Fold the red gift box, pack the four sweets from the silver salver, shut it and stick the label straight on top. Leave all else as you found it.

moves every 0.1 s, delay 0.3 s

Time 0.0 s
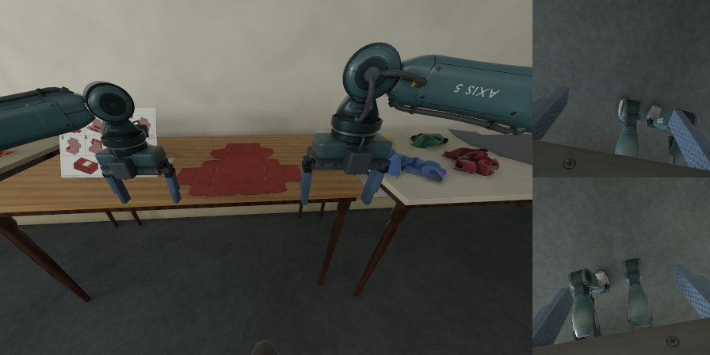C532 R536558322500600500600500500110e605515293 L435569336499600499600501500110e385525282

hold
R500497500 L500497500
R500490500e500491500 L500490500e500491500
R500482500e500482500 L500482500e500482500
R500479500e500478500 L500478500e500478500
R500481500e500480500 L500481500e500480500
R500486500e500484500 L500486500e500484500
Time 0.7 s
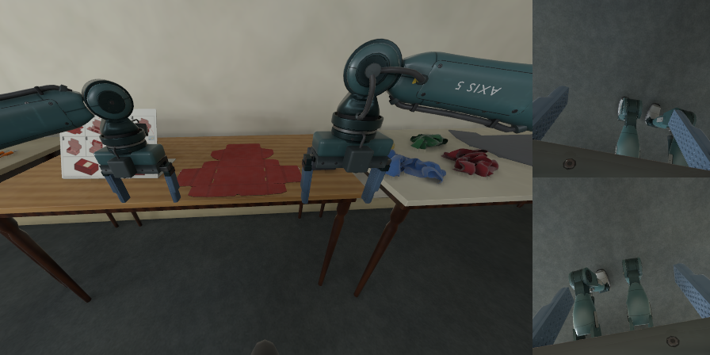C532 R536557322500600500600500500110e605514293 L435568336500600499600500500110e385525282

R500494500
hold
hold
hold
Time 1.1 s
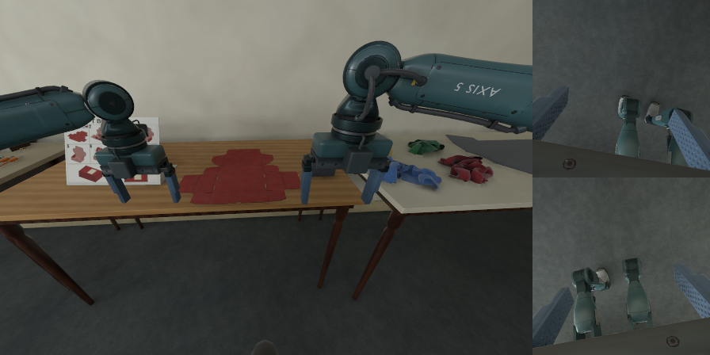C532 R536558322500600500600500500110e605514293 L435569336499600500600501500110e385525282

hold
hold
B504497503
B511493508
B518488514
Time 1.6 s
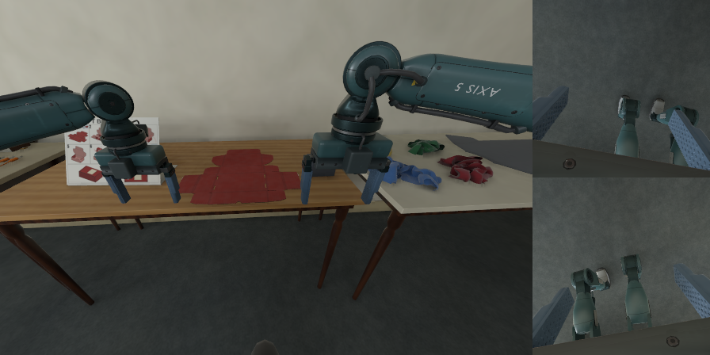C532 R536557322500600499600500500110e605514293 L435569336499600499600501500110e385525281

B525484519
B532480523
B537476527
B542473531
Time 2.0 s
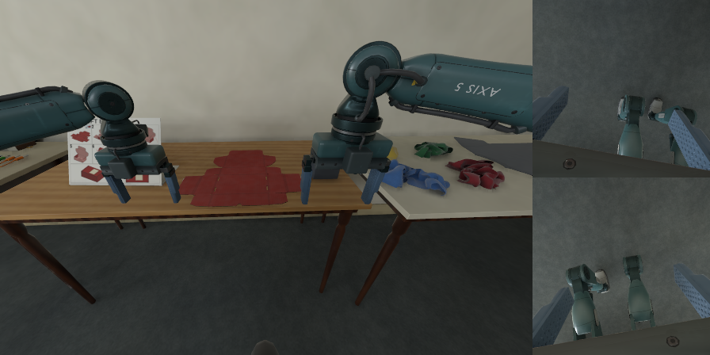C532 R536557322500600500600500500110e604514291 L435569336500600500600500500110e385525281

B547471535
B550469538
B553467539
B554466540
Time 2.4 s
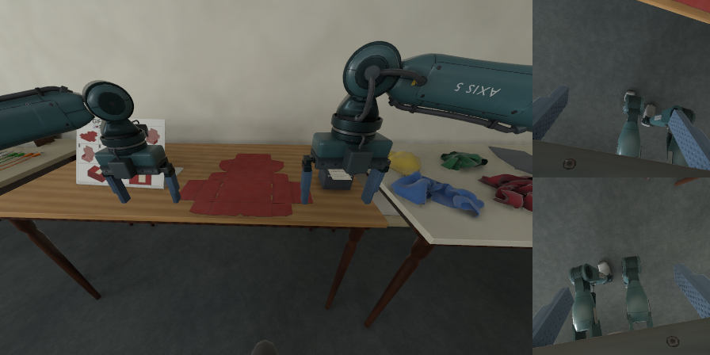C532 R536557322500600500600500500110e605514293 L435569336499600500600501500110e385525282

B555466541
B555466541
B554466540
B552468539
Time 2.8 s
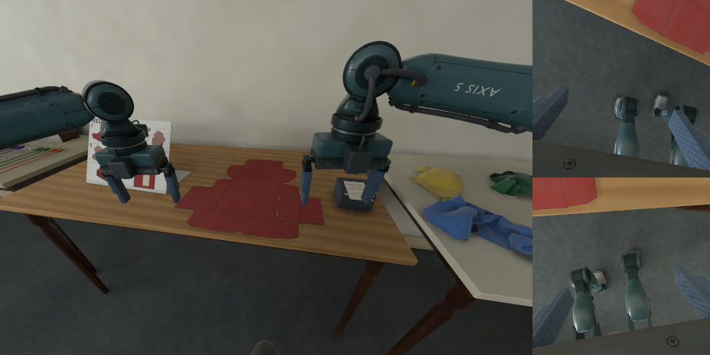C532 R536557322500600499600500500110e604514293 L435569336499600499600501500110e385525281

B549470537
B545472534
B540474530
B535478526
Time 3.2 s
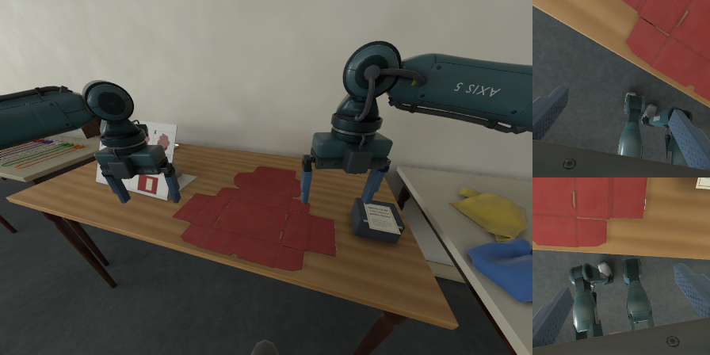C532 R536557322500600499600500500110e604514293 L435569336499600499600501500110e385525281

B529482521
B522486516
B515490512
B508494507
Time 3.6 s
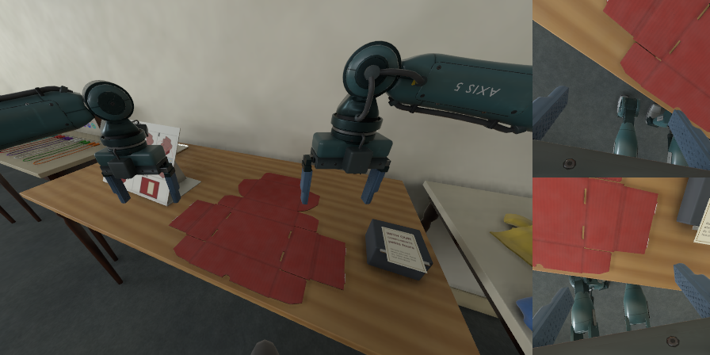C532 R536557322500600499600500500110e604514292 L435569336499600499600501500110e385525281

hold
hold
hold
hold
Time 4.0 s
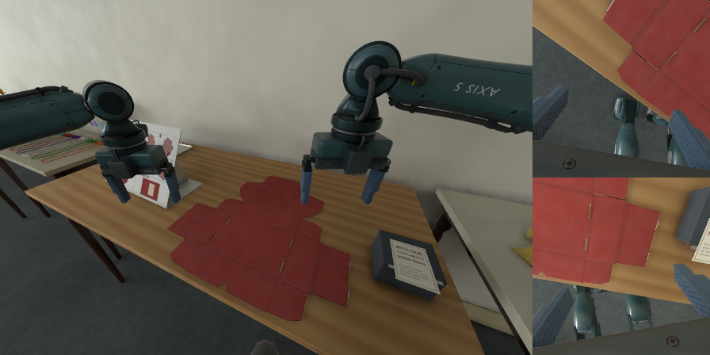C532 R536557322500600499600500500110e604514293 L435569336499600499600501500110e385525281

hold
hold
R498501499499501501500
R494502497498503503500
R490503494497505505500
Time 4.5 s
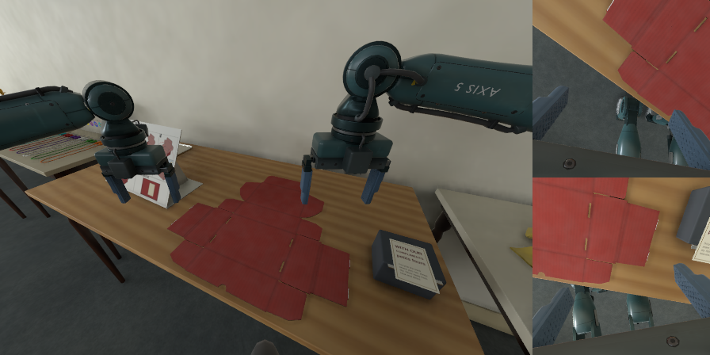C532 R536557322500600499600500500110e605514293 L435569336499600499600501500110e385525282

R486504491496506506500e501499499
R482504489494509508500e500498499
R478504486492512510500
R474504484489514512500e501502500
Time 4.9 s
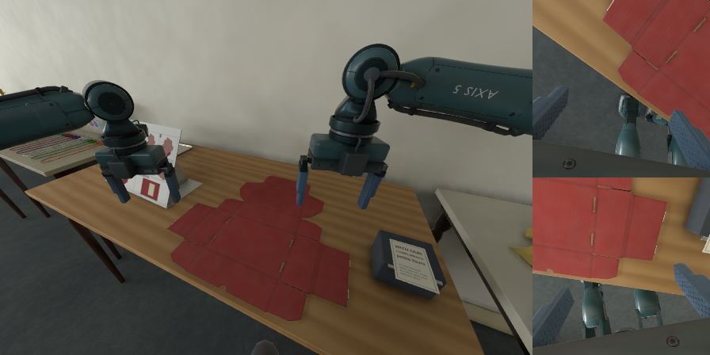C532 R532559319493600495600507493110e605515293 L435569336499600499600501500110e385525281

R471502482487517513500e501500499
R468499480484520514500e501501500
R466496479481522514500e502503501
R465493479477525514500e500503501
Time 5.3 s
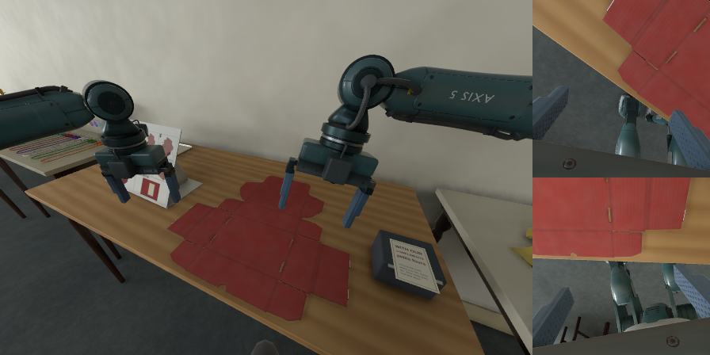C532 R521560312474595483593520470110e604515293 L435568336499600499600501500110e385525281

R463489480473528513500e501503500
R463485483469530512500e502503500
R463481487465532511500e502503501
R465479493461535510500e502504500
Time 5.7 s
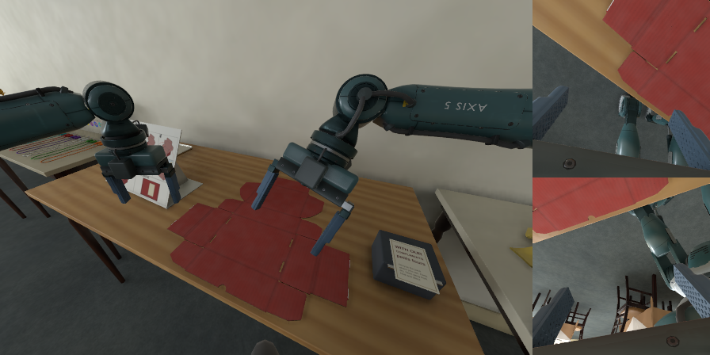C532 R505557303447579469569519430110e605516293 L435569336499600499600501500110e385525281

R467478501457536509500e502504500
R471478510453537508500e502504500
R475482518450537506500e502504501
R481487526447538505500e502505501
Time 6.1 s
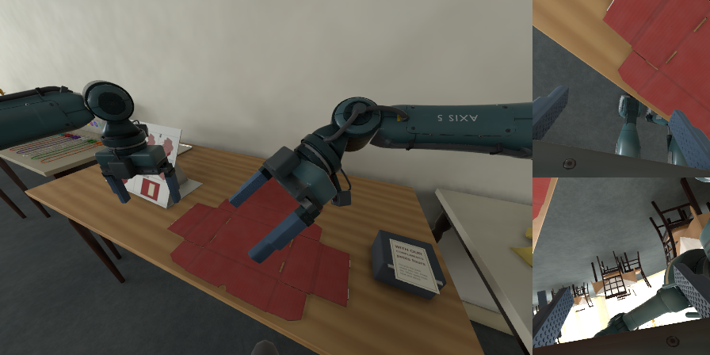C532 R490548300419549467524475406110e605517294 L435569336499600499600501500110e385525282

R486490531445537506500e501504501
R490492533444535507500e500504502
R493493534443533507500e499505503
R497496532444532508500
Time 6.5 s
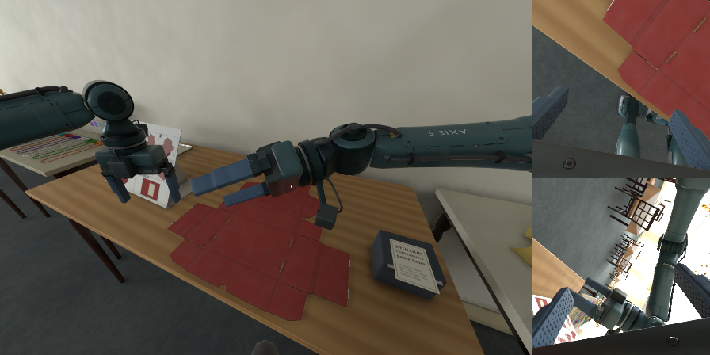C532 R481542311403522491484413452110e605518294 L435569336499600499600501500110e385525281

R502502530444531509500
R506510528444531510500
R509518524445531509500
R513525518447531508500
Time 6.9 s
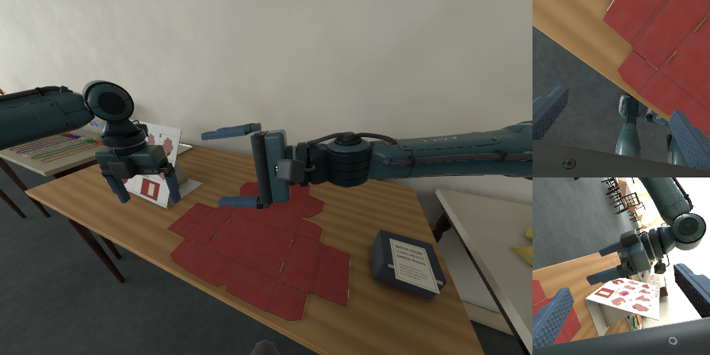C532 R479540323403517520490406532110e605519295 L435569336499600499600501500110e385525281

R517531511449531506500e497503503
R519535505451531505500e498499502
R521536498454532504500e497501503
R523537491456532502500
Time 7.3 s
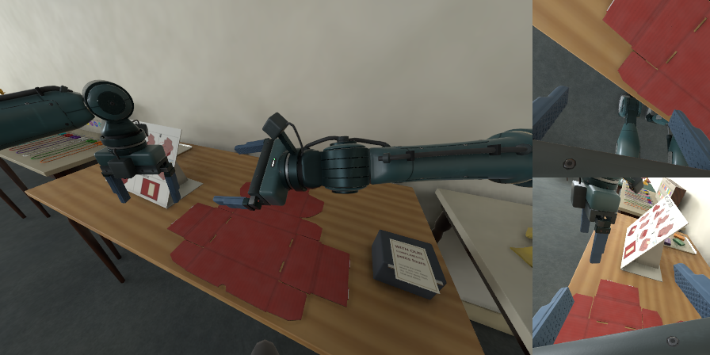C532 R485551333419537545536470588110e604523297 L435569336499600499600501500110e385525281

R524536485460531500500
R524534480464529498500
R525530476467528496500
R525526474470527494500e496503503
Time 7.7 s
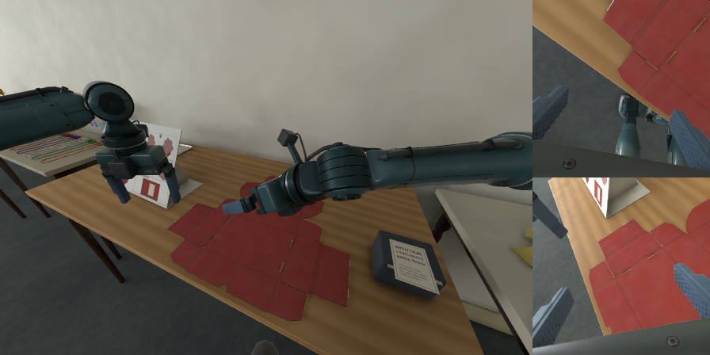C532 R495567329440566546575526561110e603524298 L435569336499600499600501500110e385525281

R525522473474525493500e496505503
R524518473477523492500e498503502
R523514474480521492500e498501501
R520511476484518492500e498502502
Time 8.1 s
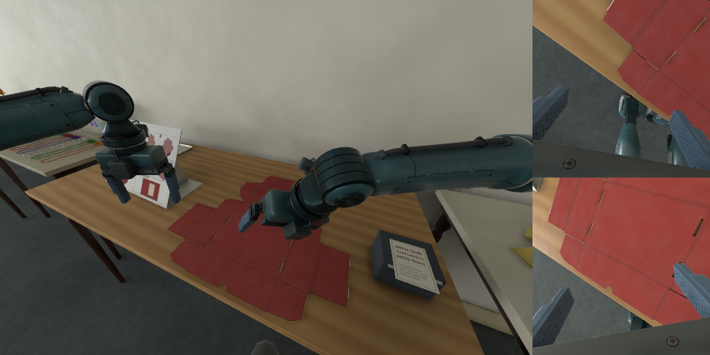C532 R506579318463588530593536511110e602525299 L435569336499600499600501500110e385525281

R518508478486516492500e498502502
R516506480488513492500e498502502
R514504484491511493500e499501501
R511502487493508494500e499501501
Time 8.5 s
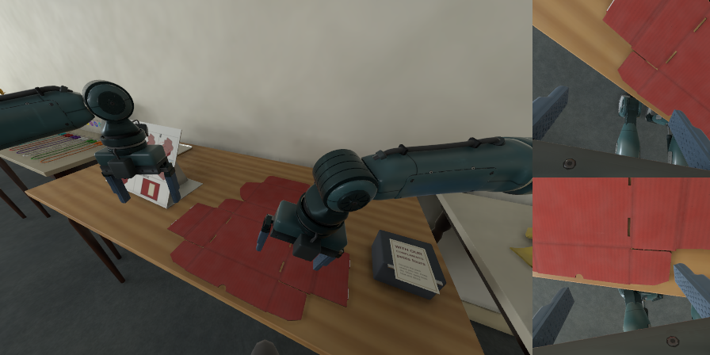C532 R515584307481597514594522475110e601526300 L435569336499600499600501500110e385525282

R508501491495506496500e498502501
R505501495497504497500
hold
hold
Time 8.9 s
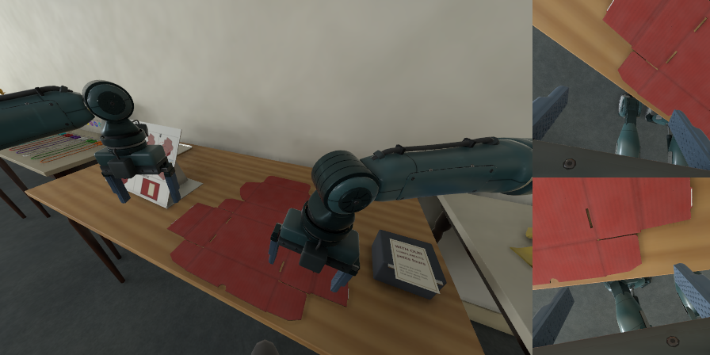C532 R521585301491599504591510461110e601527300 L435569336499600499600501500110e385525281

R500502500500500500460 L500502500500501500460
R501512499500500500460 L501511501500503499460
R501525499500500500460 L502522502500507498460
R501538499500500500460 L503535502500512498460
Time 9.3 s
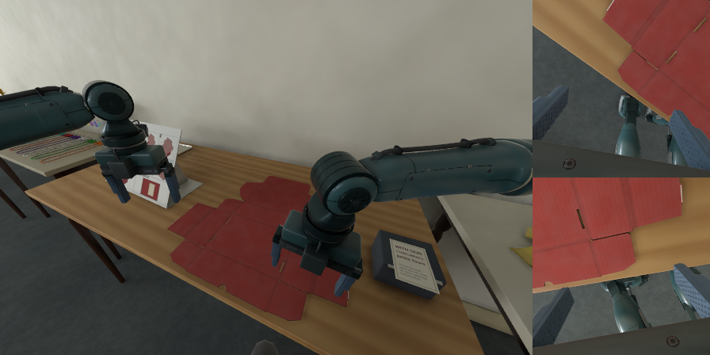C532 R521586301492600504591509459108e601527300 L435569336499600499600501499110e385525282

R502544499500499500460 L504546503499515497460
R501537500500499500464 L505552503499517496462
R500527500 L505553504500517496500e500518504
R499522500 L504546503500514497500e502514505
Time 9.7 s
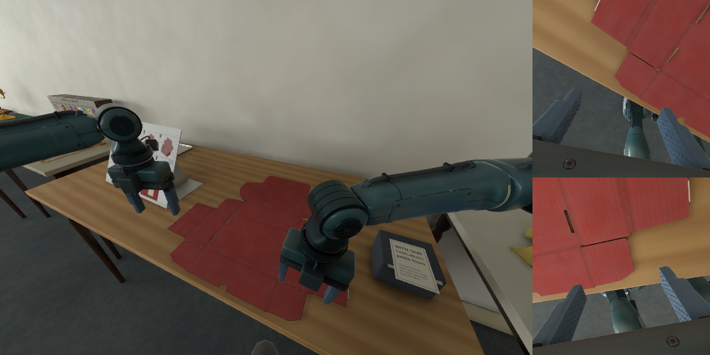C532 R522601300492600503591508460072e600535302 L437584337503600498598497483075e384531283

R500520500 L503537502500510498500
R500519501 L502528501500506499500
R499516501e498506502 L502521500500503499500
R499510500 L502518500
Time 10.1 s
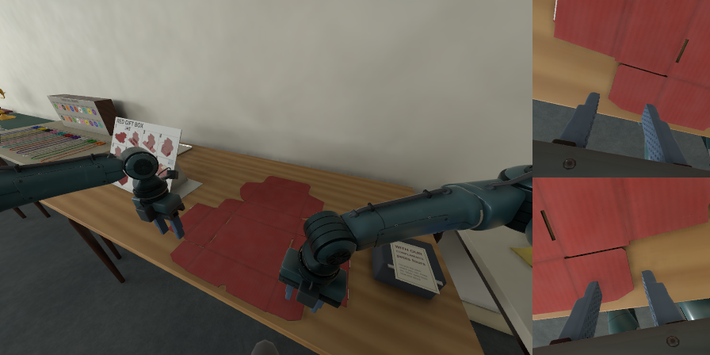C532 R522612300492600503591508460045e599542303 L438604338507600496592492462046e385539285

L501518499
L501517500
L500515500
L500509500
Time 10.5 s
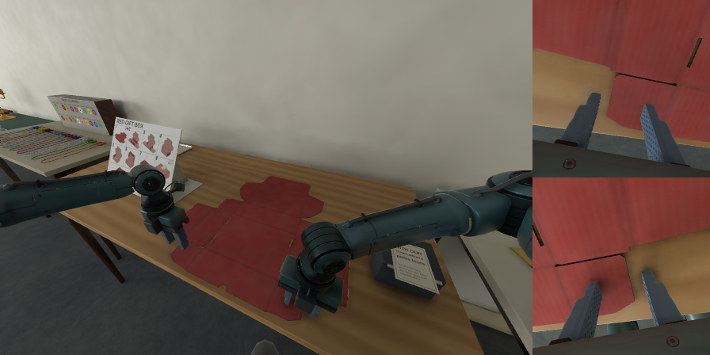C532 R521615300493600503591508460045e598543304 L439613338508600496591491460046e385542286

hold
hold
R496503502 L504504499
R493503505 L507503498
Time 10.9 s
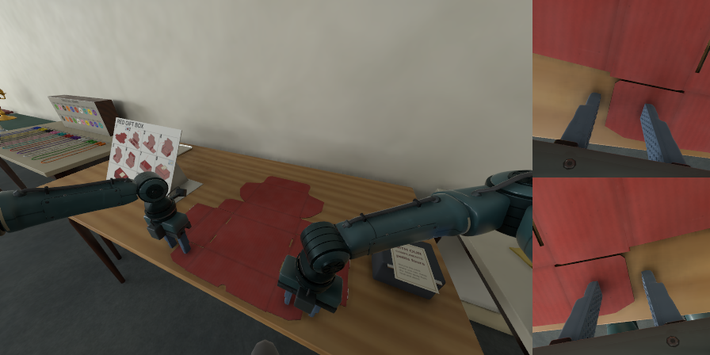C532 R521615301493600503591508460045e598543304 L439616338507600497591492460045e386543286

R489503506 L511503496
R488502507 L512502496
R490501506 L508501497
R496499503 L504499499
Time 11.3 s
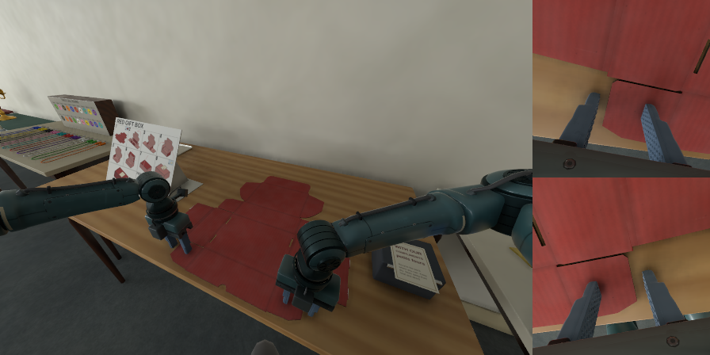C532 R520616301495600502591506460048e596543305 L441616338506600497591493460047e386543287

R497497502 L503498499
R497496502 L503496499
R497493502 L503493498
R497491502 L504491498
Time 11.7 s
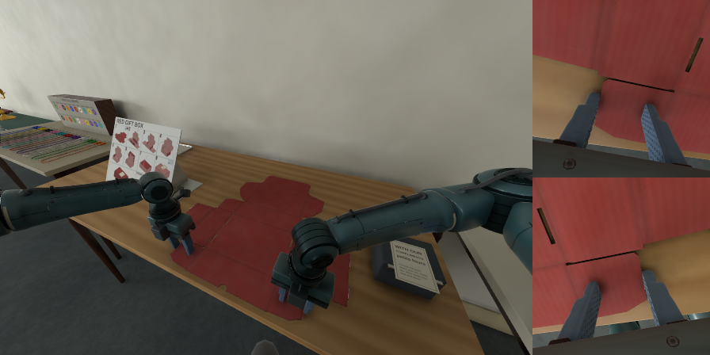C532 R519615302494600502591507460046e595543306 L442615337507600497591492460047e387543287

R496488502501500502500e501497499 L505489498e500493500
R495486502e498491500 L506487497
R493485503501500502500 L508486496
R491485504 L510486496499501498500
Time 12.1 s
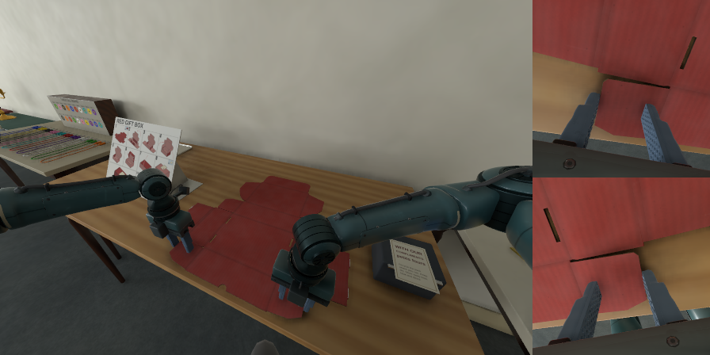C532 R518612302493600503591507460046e596542305 L442612337507600497591492460047e387542287

R488484506502500504500 L513485495498501496500
R486484507503500506500 L515485493498500494500
R482485508503500507500 L518487492497500494500
R479487510503500507500 L521489490497501493500
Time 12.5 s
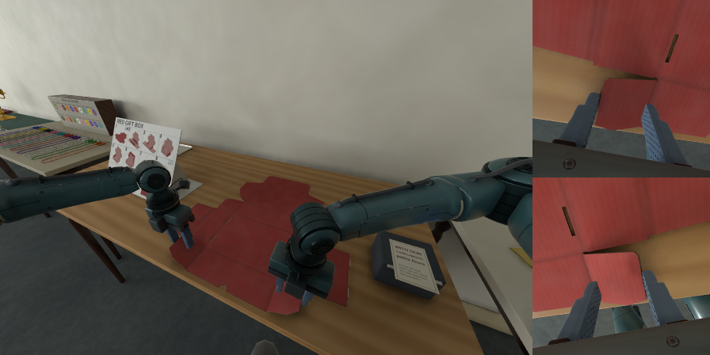C532 R516606303492600503591509459047e594538306 L445606336508600496591491459048e387540287

R477491511503500507500 L523493489497501493500
R475496511503500507500 L524498489496500493500e504498504
R475502512503500507500 L525503489495500493500
R476508511503500507500 L525508489496500492500
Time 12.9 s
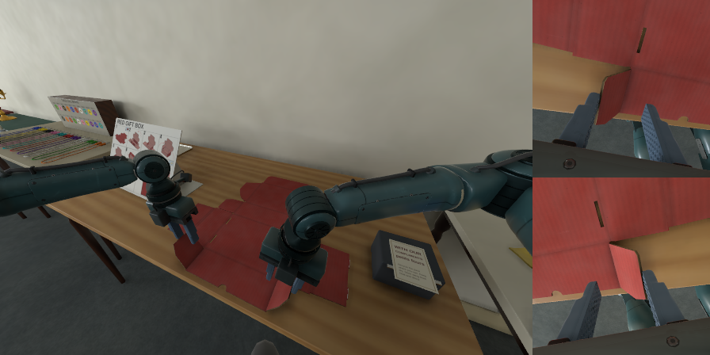C532 R509599307485599507590517460046e592536307 L452599334515599494590484460047e387538288

R478514510502500507500 L522514490496500492500
R481519509502500506500 L519520492496501493500
R485524507502500505500e495512503 L516523493496501494500
R486523507502499506500e496513502 L514522494497500494500
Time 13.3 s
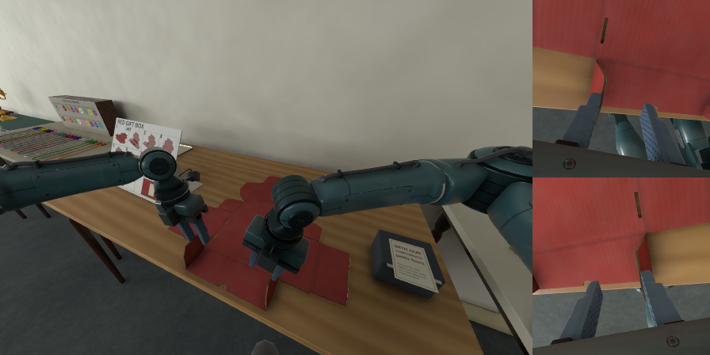C532 R499596311476596511588527461042e587537310 L462596329524597490588475461043e389538290

R487510506503500506500 L513511494498500494500
R489511504503500505500 L511512495498500494500
R491514504502500505500 L508514497498500495500
R494512503502500504500 L506512498499500496500
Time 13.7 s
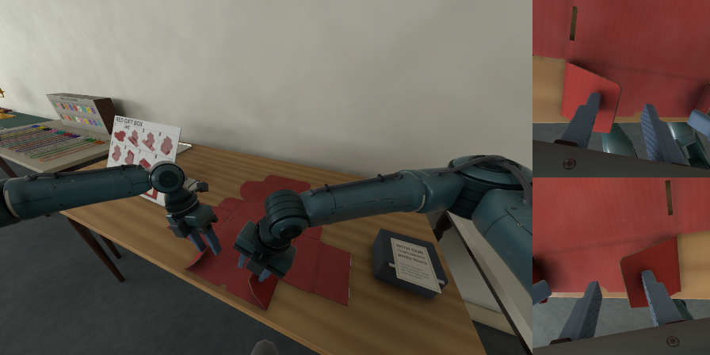C532 R493604314468594514586535462045e584542310 L468604326531594486586466462046e390542291

R497510502502500504500 L504510498499500496500
R498508501 L502508499499500497500
R499505500 L501505499
R500502500500500501500
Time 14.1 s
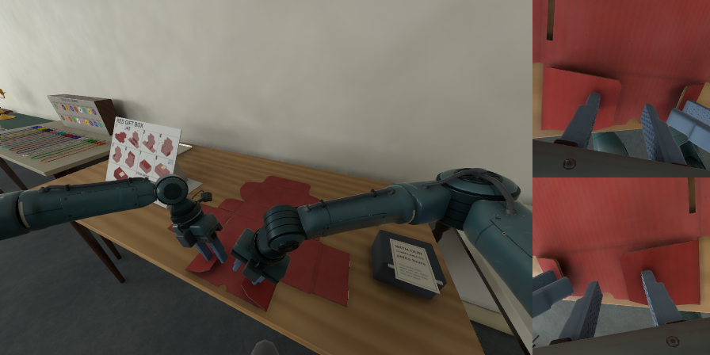C532 R490609315462591517583541463045e585547310 L471610324537591483583459463046e390546291

hold
R500501500500500500500
hold
R500498500500500499500 L500498500500500501500
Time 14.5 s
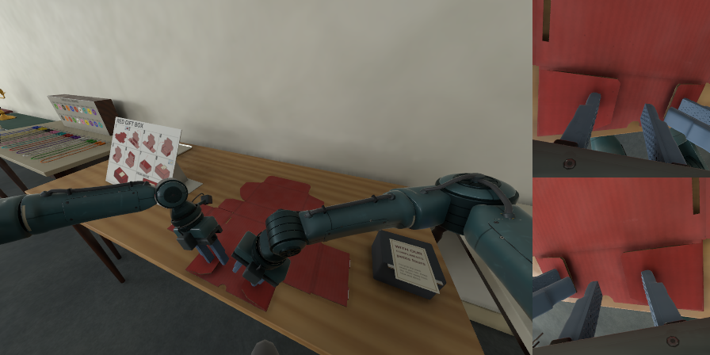C532 R490610315461591517583543463044e585548310 L471610324538591483583458463046e390547291

R502494499499500498500 L498494500500500502500
R505488498498500496500 L495488502502500503500
R508484497498500495500 L492484503502500505500
R511483495497500494500 L488483505503500506500
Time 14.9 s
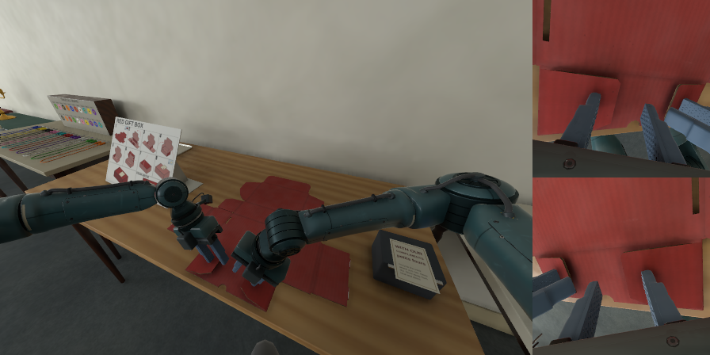C532 R490609314463591517583541463044e585547310 L471609324537591483583460463046e390546291

R515484493497500493500 L485484507503500506500
R518486492497500493500 L482486508503500506500e498487497
R518490491498500493500 L480490508503500508500
R516498490504501488500e490483502 L476502506506500515500
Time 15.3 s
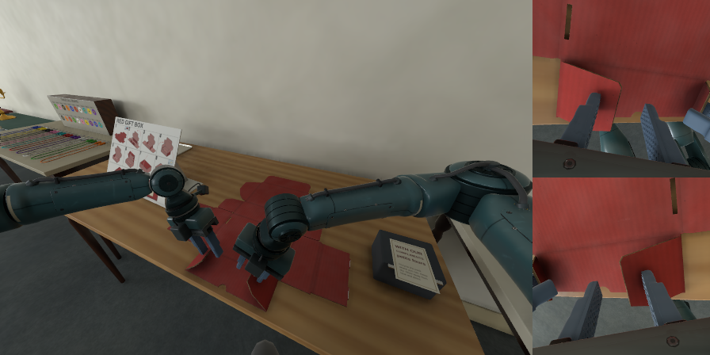C532 R495602312471595513587532462045e585541310 L466602326529595487586468461046e389542290

R513506490510503482492e470479507 L472514503508500520492
R512511488514503477500 L479520501507500516500
R513513489515503477492 L488522501504500509500
R511515495511502484493 L495515500502500504493
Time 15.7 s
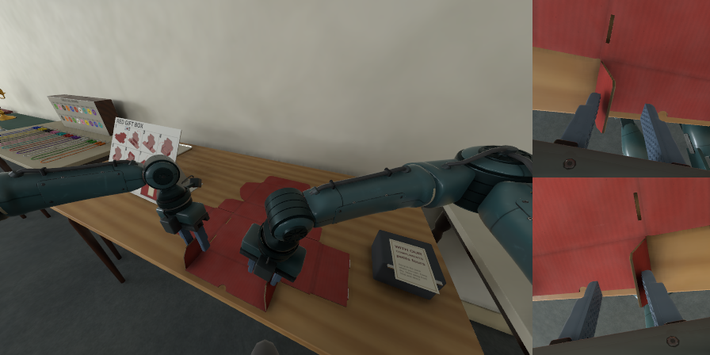C532 R502601308489598519590517461041e581534311 L455603329509600496591490459044e389537289

R507516501505501492492
R504511502501501497492 L501500500500500500492
R501504501500500499492 L500500500500500500500
R499501500500500500492 L500500500500500500492
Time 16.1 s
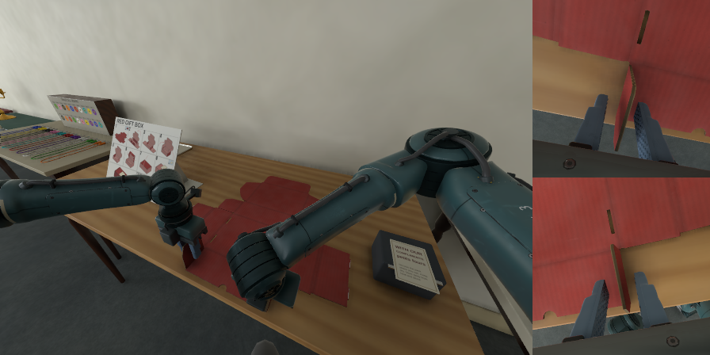C532 R507607306514593534592501460025e565532313 L452609329500600500591500459031e390539290

R500500500500500500492
R500500500500500500494 L500500500500500500494
R500500500500500500497
R500500500500500500497 L500500500500500500497
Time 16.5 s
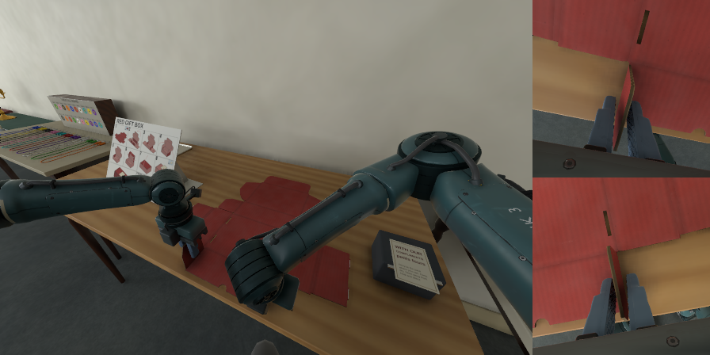C532 R507608306515593534591500459009e565532313 L452609329500600500591500459015e390539290

hold
hold
L500500500500499500497
R506500502500498500500 L502500499500497501500
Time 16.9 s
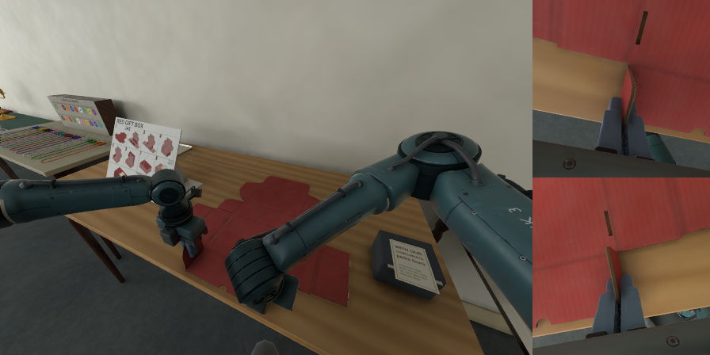C532 R507608306515593534591501459002e565532313 L453609329500600500591500459003e390539290

R511500506500495499500 L506500497500494501500
R519500511500491499500 L512500494500491501500
R526500515500487499500 L517500491500487500500
R530500519500485499500e545491489 L522500489500485500500
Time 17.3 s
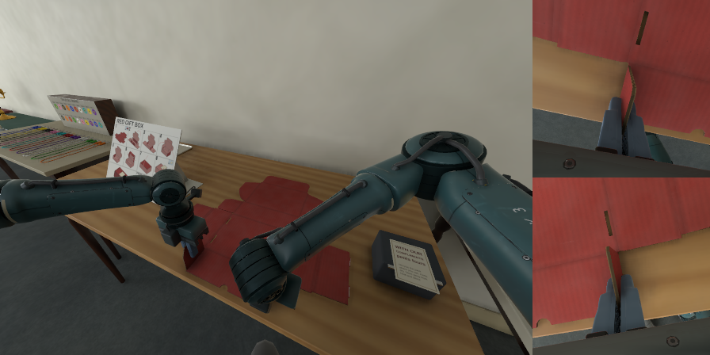C532 R509608307513593535593501463002e568532313 L454609328500600500593500463003e390539291

R531500522500484499500e545490484 L524500489500484500500
R529500522500485499500 L524500491500484500500e516496513
R525500520500487499500 L523500492500486500500
R519500516500490499500 L518500495500490500500
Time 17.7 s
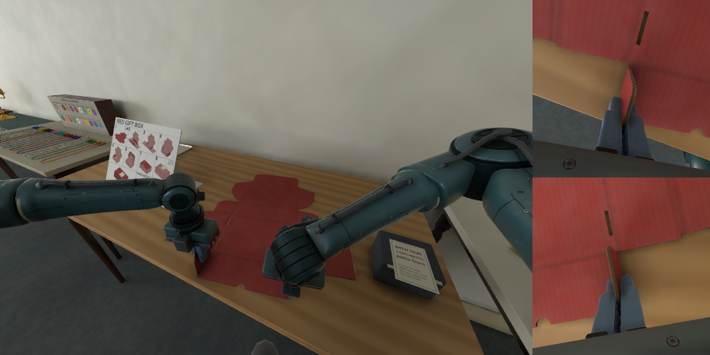C532 R521608315505593537599501485002e587528308 L463609324500600500599500484002e395539295

R512500511500493499500 L512500497500493500528
R506500506 L506500498
hold
L500500500
